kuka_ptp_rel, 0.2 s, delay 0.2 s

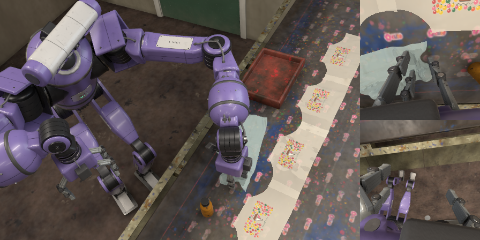R joints 128 83 -68 123 -69 97 -109, 481 -154 221, 0 0 -100, 0 -100 0, 128. L joints 105 68 -70 85 88 -86 70, 675 225 22, -1 2 -100, 47 -88 -2, 38. Torso joints 301. Camera 1105 -122 1086, -56 27 -78, 61 78 -17

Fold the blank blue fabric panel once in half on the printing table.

R: GRIP(128.0)
L: PTP_REL {A1 -0.52, A2 0.80, A3 0.41, A4 0.73, A5 0.30, A6 0.86, A7 -0.15}
L: GRIP(28.6)
